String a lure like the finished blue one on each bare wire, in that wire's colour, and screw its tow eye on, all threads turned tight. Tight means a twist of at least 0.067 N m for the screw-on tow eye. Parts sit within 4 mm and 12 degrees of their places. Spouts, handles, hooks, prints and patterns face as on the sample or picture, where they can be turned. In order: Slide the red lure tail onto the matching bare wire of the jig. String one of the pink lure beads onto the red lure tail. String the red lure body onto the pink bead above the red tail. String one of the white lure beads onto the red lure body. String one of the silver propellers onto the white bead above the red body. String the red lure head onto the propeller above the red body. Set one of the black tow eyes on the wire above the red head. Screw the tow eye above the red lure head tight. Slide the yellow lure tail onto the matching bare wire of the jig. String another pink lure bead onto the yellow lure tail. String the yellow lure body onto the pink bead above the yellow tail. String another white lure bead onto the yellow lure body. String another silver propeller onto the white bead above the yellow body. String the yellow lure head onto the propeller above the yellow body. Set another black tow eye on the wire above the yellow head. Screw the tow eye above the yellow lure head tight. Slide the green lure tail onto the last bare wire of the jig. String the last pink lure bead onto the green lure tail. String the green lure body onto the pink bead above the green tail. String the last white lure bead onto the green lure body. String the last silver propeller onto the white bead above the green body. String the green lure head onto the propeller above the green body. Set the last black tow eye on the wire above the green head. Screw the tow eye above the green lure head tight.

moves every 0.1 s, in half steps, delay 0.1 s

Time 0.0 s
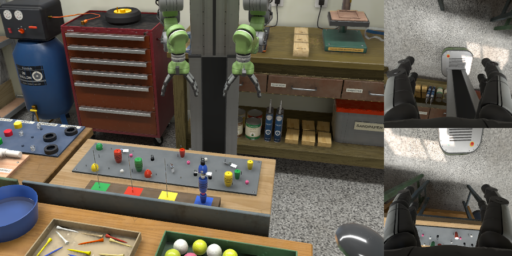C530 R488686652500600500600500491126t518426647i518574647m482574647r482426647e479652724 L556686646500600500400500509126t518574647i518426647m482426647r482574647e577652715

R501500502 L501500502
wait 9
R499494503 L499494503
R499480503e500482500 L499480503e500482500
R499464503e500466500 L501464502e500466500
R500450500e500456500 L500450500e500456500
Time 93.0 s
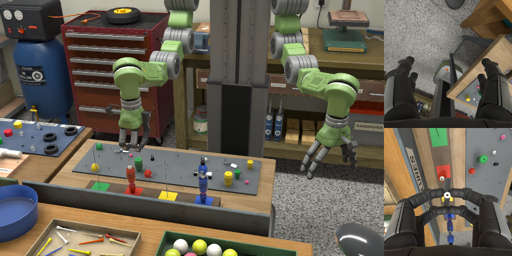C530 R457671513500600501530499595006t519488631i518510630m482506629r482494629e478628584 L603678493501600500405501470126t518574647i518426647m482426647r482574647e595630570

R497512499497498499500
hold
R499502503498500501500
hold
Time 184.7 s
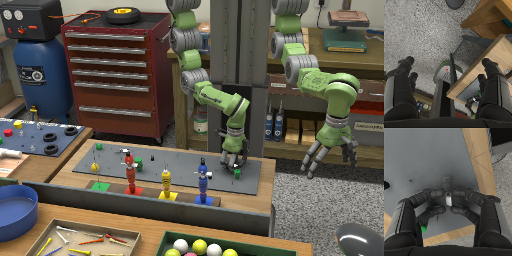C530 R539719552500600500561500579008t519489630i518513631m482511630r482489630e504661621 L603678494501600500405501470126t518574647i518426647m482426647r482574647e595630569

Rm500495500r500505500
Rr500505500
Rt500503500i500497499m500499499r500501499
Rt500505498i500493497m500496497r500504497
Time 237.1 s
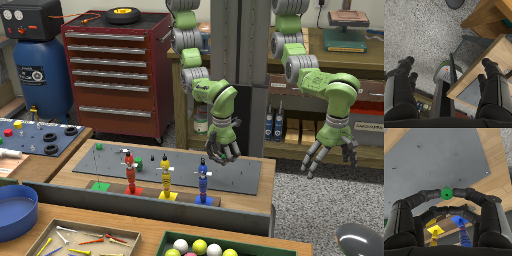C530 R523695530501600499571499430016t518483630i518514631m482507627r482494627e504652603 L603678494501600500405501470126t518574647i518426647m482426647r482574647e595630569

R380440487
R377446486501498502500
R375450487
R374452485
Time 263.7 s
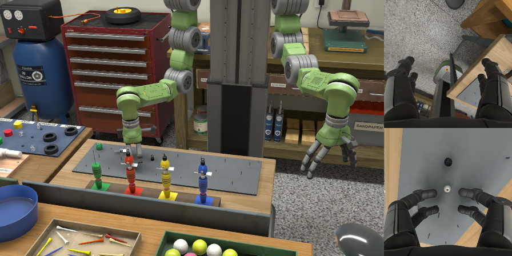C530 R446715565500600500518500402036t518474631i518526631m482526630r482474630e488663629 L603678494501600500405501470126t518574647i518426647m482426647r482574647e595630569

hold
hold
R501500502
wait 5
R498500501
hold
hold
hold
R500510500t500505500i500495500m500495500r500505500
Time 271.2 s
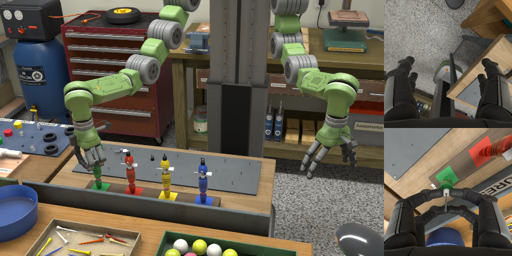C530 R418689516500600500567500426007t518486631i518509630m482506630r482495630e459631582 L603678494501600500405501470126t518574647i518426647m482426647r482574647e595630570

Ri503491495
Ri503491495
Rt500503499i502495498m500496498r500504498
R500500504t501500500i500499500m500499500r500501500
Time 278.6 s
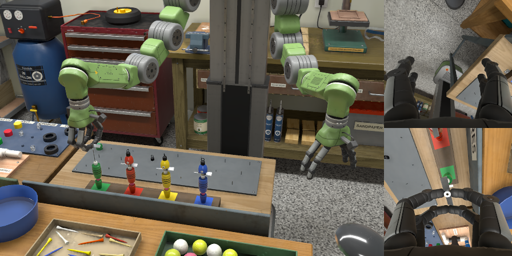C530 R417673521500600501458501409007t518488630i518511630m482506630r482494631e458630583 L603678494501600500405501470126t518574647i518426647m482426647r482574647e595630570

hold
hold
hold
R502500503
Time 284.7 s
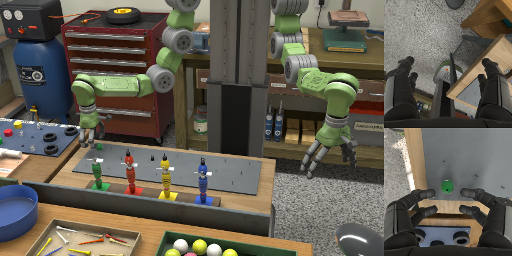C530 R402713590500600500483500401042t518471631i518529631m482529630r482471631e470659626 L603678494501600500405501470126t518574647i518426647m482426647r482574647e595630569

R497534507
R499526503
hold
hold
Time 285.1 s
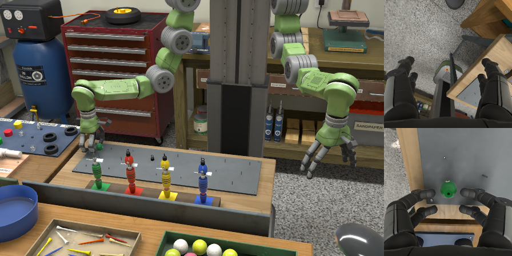C530 R401719590500600500483500401042t518471631i518529631m482529630r482471631e469659626 L603678494501600500405501470126t518574647i518426647m482426647r482574647e595630569

hold
R502500503t500506500i500494500m500495500r500506500
R502502503t500511500i500489500m500489500r500511500
R501502502t500511500i500488500m500488500r500512500
Rt500501500i500499500m500499500r500501500
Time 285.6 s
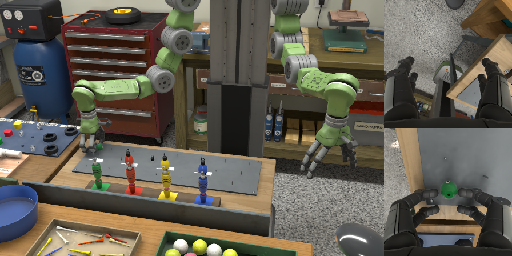C530 R401719591500600500483500401028t518479631i518523631m482523631r482478631e470659626 L603678494501600500405501470126t518574647i518426647m482426647r482574647e595630569

Rt500498499i500498498m500498498r500503498
Rt500500498i500495497m500496497r500504497
Rt500503498i500492497m500493497r500507497
Rt500505499i500492498m500493498r500507498
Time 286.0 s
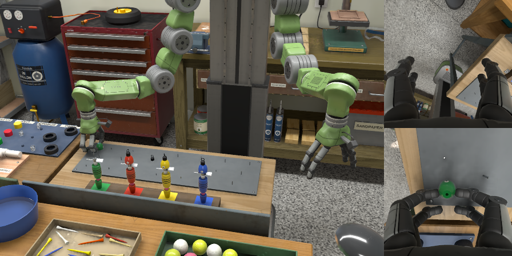C530 R401719590500600500483500401023t518479629i518518629m482518629r482483629e469659626 L603678494501600500405501470126t518574647i518426647m482426647r482574647e595630569

Rt500502500i500497500m500498500r500502500
R501496502t500504499i500496499m500499500r500502500
R503482498t500503500i500497500m500498501r500502501
R504464491500496500500t500504499i500496499r500503500
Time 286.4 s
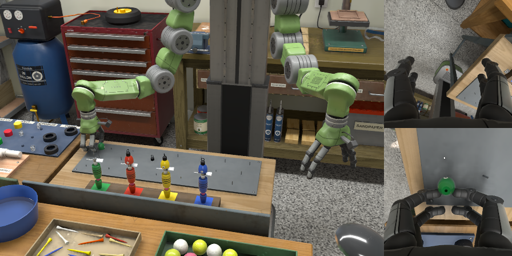C530 R401719590500600500483500401018t518482629i518515629m482514628r482487628e469659626 L603678494501600500405501470126t518574647i518426647m482426647r482574647e595630569

R507442470500480500500t500504499i500495499m500497500
R510424447500462500500t500505499i500494498m500497500r500503500
R515414425500450500500r500502500
R519410409500442500500t500504499i500495498m500500501r500500501
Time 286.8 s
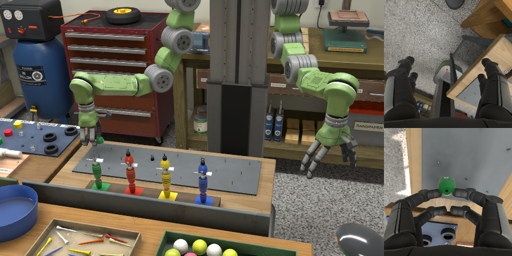C530 R403706583500600500501500400016t518483630i518515630m482511628r482490628e468657624 L603678494501600500405501470126t518574647i518426647m482426647r482574647e595630569

R523410399500438500500t500503499
R526414400500438500500t500502499i500496499m500502501r500498501
R525418398500438500500m500502501r500498501
R527422397499438498500i500497499m500502501r500498501
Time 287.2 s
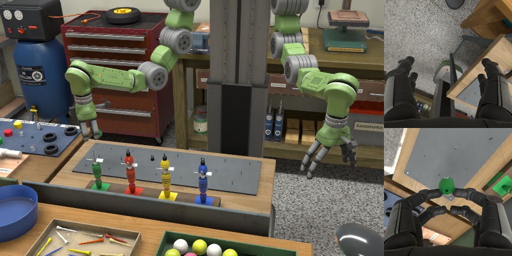C530 R407688562499600500543500410016t518483631i518516631m482511629r482489629e463650613 L603678494501600500405501470126t518574647i518426647m482426647r482574647e595630569

R529424394499438498500t500501499m500502501r500498501
R532430391499438498500i500498499
R534442390500440500500
R532456391500442500500m500501500r500499500
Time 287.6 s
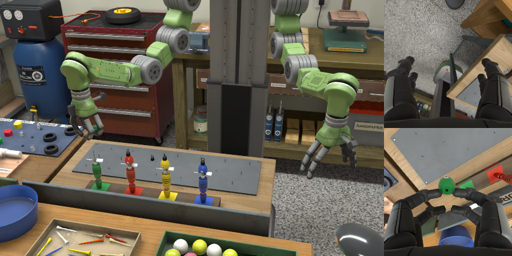C530 R413674539500600500578500437017t518483631i518515631m482513630r482488630e460638598 L603678494501600500405501470126t518574647i518426647m482426647r482574647e595630570

R529478401498448501500
R525498414497458499500
R519512439497472499500
R512516462498484501500
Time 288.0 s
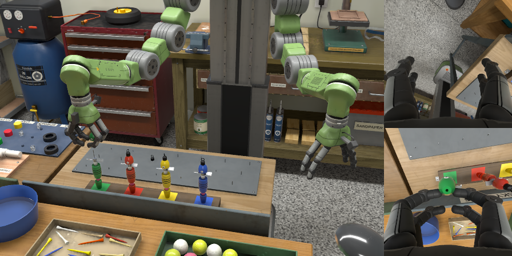C530 R419670519501600501595500468017t518483631i518516631m482514630r482487630e459627583 L603678494501600500405501470126t518574647i518426647m482426647r482574647e595630570

R505516485t500501500
R501510497
hold
R502500503
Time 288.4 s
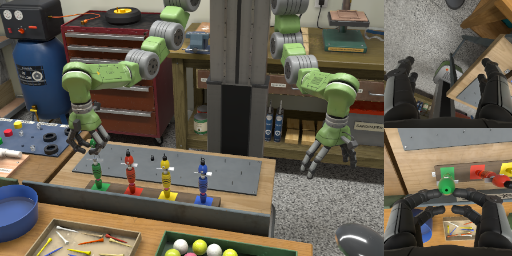C530 R420673515500600501596500472017t518482631i518515631m482514630r482487630e459625580 L603678494501600500405501470126t518574647i518426647m482426647r482574647e595630570

hold
hold
hold
R500498500
R499498498
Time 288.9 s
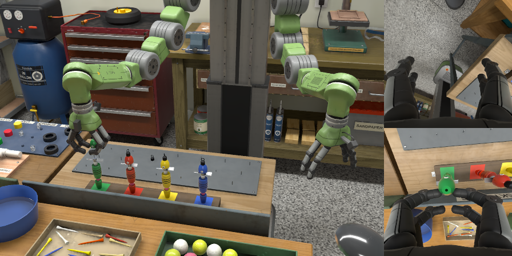C530 R420673515500600500596500472017t518482631i518515631m482514630r482487630e459626580 L603678494501600500405501470126t518574647i518426647m482426647r482574647e595630570

R497498495
R498498492
R499498491
R500498493
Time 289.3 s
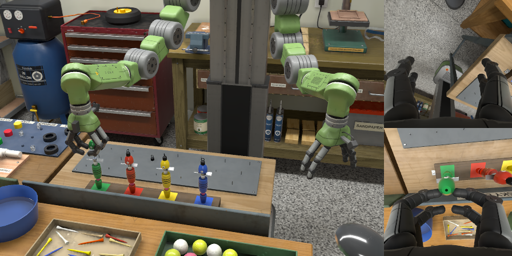C530 R420673513500600500596500472017t518482631i518515631m482514630r482487630e459624579 L603678494501600500405501470126t518574647i518426647m482426647r482574647e595630570

R501500497
R500504500
R501506502
R500506504
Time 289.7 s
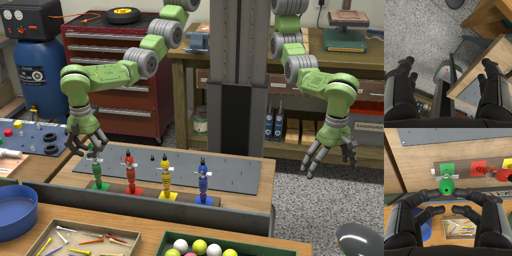C530 R419674512500600500596500472017t518482631i518515631m482514630r482487630e458623578 L603678494501600500405501470126t518574647i518426647m482426647r482574647e595630570

R500508504
R500510504
R502508503
R502504503
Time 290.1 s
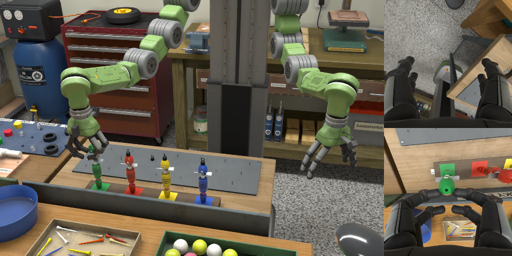C530 R419677512500600500596500472017t518482631i518515631m482514630r482487630e458624578 L603678494501600500405501470126t518574647i518426647m482426647r482574647e595630570

R501502502
Re498488501
hold
hold
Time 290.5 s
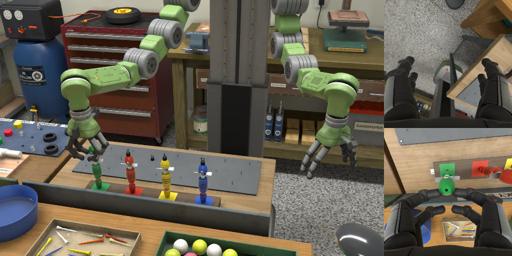C530 R419677512500600500596500472017t518482631i518515631m482514630r482487630e458624578 L603678494501600500405501470126t518574647i518426647m482426647r482574647e595630570

R503510505500498500500
R503522505500494500500
R505526504500494500500
R504522502497496499500
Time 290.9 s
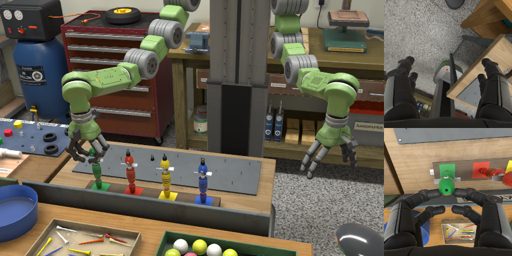C530 R420680512500600500597500474017t518482631i518515631m482514630r482487630e459624578 L603678494501600500405501470126t518574647i518426647m482426647r482574647e595630570

R502512503
R500502504500498500500
hold
R501498502
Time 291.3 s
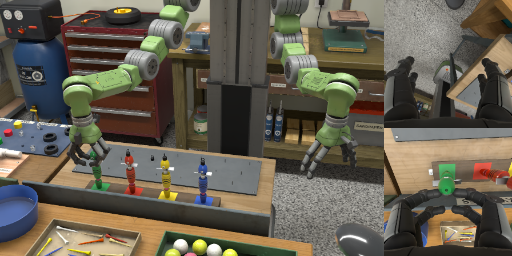C530 R420683512500600500597500476017t518482631i518515631m482514630r482487630e459626579 L603678494501600500405501470126t518574647i518426647m482426647r482574647e595630570

hold
hold
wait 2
R501498506
hold
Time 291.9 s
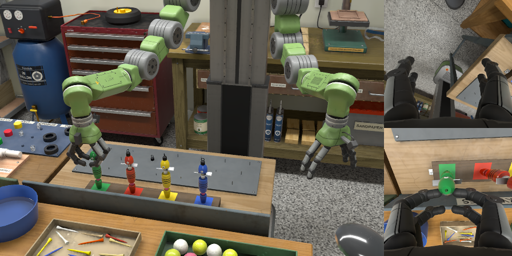C530 R420683512500600500597500476017t518482631i518515631m482514630r482487630e459625579 L603678494501600500405501470126t518574647i518426647m482426647r482574647e595630570

hold
hold
Ri500499499
R502500503t500501500i500499500
Rt500499500i500501500
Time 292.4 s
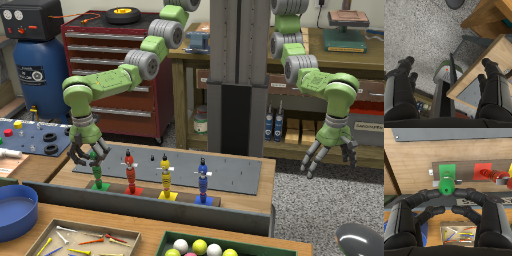C530 R420683512500600500597500476017t518482631i518516631m482514630r482487630e459625579 L603678494501600500405501470126t518574647i518426647m482426647r482574647e595630570

R502502503t500498500i500501500m500502500r500498500
Rt500497500i500502500m500503500r500497500
R502498503t500497500i500503500m500504500r500496500
R502482503t500495500i500506500m500507500r500493500
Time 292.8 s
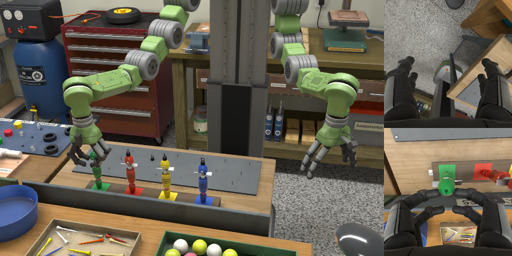C530 R420684512500600500597500476021t518480631i518517631m482516630r482485630e459626579 L603678494501600500405501470126t518574647i518426647m482426647r482574647e595630570

R502464508t500493500i500509500m500509500r500490500
R508446521t500495500
R517440539500496500500
R527456561m500503501
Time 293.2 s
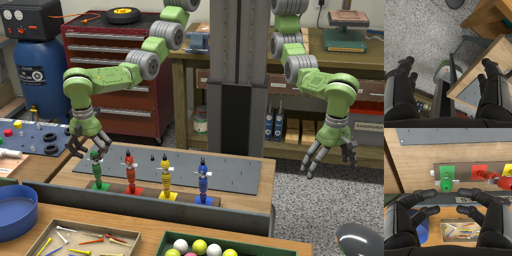C530 R421676515500600500597500476036t518474631i518525631m482524630r482476630e459626580 L603678494501600500405501470126t518574647i518426647m482426647r482574647e595630570

R536482579502494499500
R549516589502494499500
R562544591502494499500
R571568586502494499500
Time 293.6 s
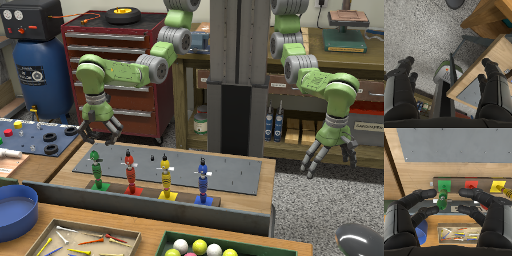C530 R429674530500600499598500480037t518473631i518526631m482526631r482475630e466635591 L603678494501600500405501470126t518574647i518426647m482426647r482574647e595630570

R572580580502492499500
R572586573502492499500e559552581 Le501502497
R572588569502492499500
R570586565502492499500
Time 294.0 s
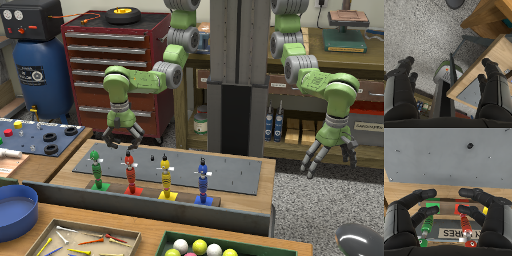C530 R444690546500600499599500485037t518473631i518526631m482526631r482474630e478648609 L603678494501600500405501470126t518574647i518426647m482426647r482574647e595630569

R567584565502494499500
R558572556502494499500
R550558547
R536542537499496498500
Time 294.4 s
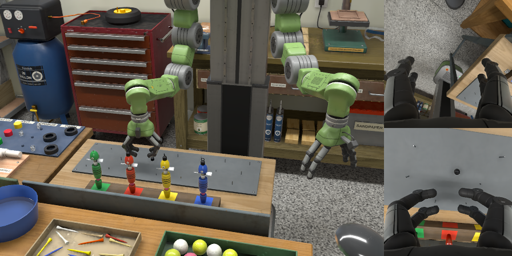C530 R457707558500600500600500490037t518473631i518526631m482526631r482474630e488657625 L603678494501600500405501470126t518574647i518426647m482426647r482574647e595630569

R526528527
R512516516
R506510510
hold
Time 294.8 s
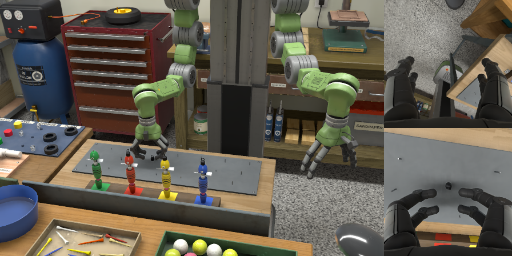C530 R461712563500600500600500491037t518473631i518526631m482526631r482474630e492659633 L603678494501600500405501470126t518574647i518426647m482426647r482574647e595630569

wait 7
R498500501
hold
hold
hold
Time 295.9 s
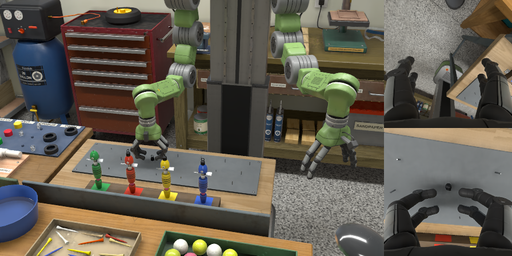C530 R461713563500600500600500491037t518473631i518526631m482526631r482474630e492659633 L603678494501600500405501470126t518574647i518426647m482426647r482574647e595630569

R501518502t500507500i500495500m500495500r500504501
R503536501
R502534503i500495500m500495500r500505501
R501520502i500495500m500495500r500505500
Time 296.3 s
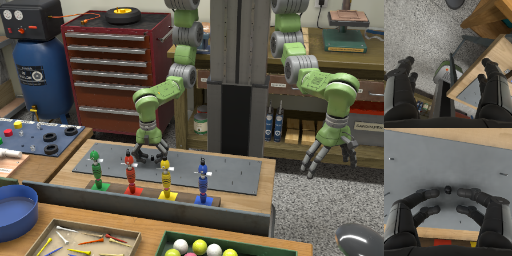C530 R462717563501600500600499491027t518479631i518523631m482522631r482477631e492660633 L603678494501600500405501470126t518574647i518426647m482426647r482574647e595630569

R499508503i500495500m500495500r500506500
Rt500502500i500495500m500495500r500506500
Rt500502500i500495500m500495500r500505500
Rt500503500i500495500m500495500r500505500
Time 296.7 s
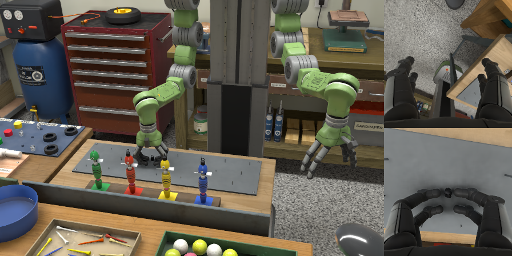C530 R462719563500600500600500491020t518481631i518517631m482517631r482484631e492660634 L603678494501600500405501470126t518574647i518426647m482426647r482574647e595630569

Rt500504500i500495500m500494500r500506500
Rt500504500i500495500m500494500r500505500
Rt500504500i500495500m500494500r500506500
Rt500504500i500495500m500494500r500506500
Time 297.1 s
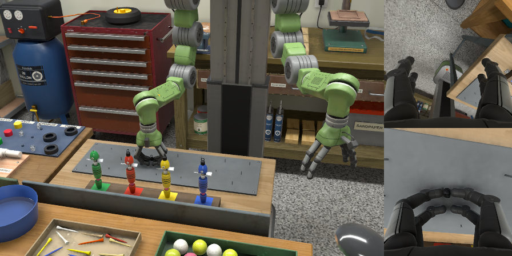C530 R462719563500600500600500491011t518485631i518512631m482511631r482490631e492660634 L603678494501600500405501470126t518574647i518426647m482426647r482574647e595630569

Rt500499499i500500499m500494499r500506499
Rt500501498i500497497m500498498r500502498
Rt500503497i500493496m500496496r500504496
Rt500506497i500491496m500493495r500506495
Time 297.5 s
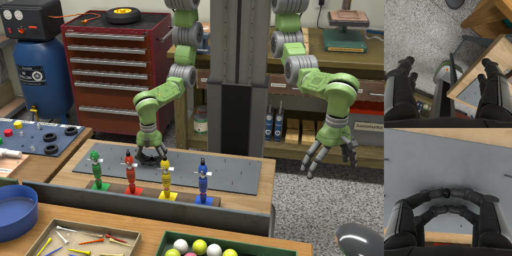C530 R462719563500600500600500491009t518485630i518511630m482507631r482493631e492660634 L603678494501600500405501470126t518574647i518426647m482426647r482574647e595630569

hold
R501496502t500507497i500492496r500507496
R500482500
R500460500500494500500i500491496
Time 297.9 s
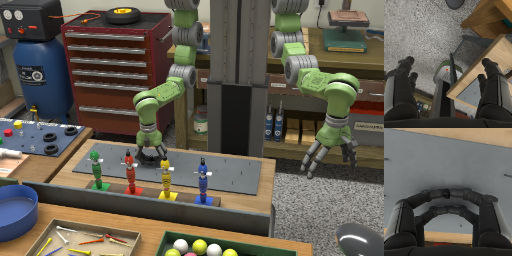C530 R462719563500600500600500491007t518487630i518510630m482506629r482494629e492660634 L603678494501600500405501470126t518574647i518426647m482426647r482574647e595630569

R501430497500466500500
R501406495501432502500
R495388484500406500500
R487382475502392499500
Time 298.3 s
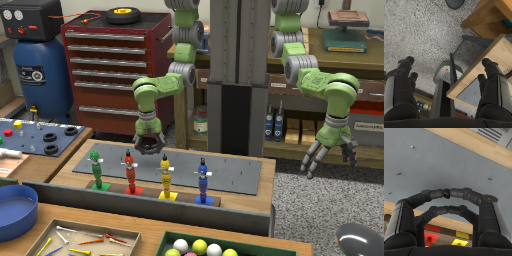C530 R462703561500600500597500523007t518487630i518510631m482506629r482494629e492657632 L603678494501600500405501470126t518574647i518426647m482426647r482574647e595630569

R473386463502388499500
R460396454500386500500
R447410443500386500500
R436422436500386500500
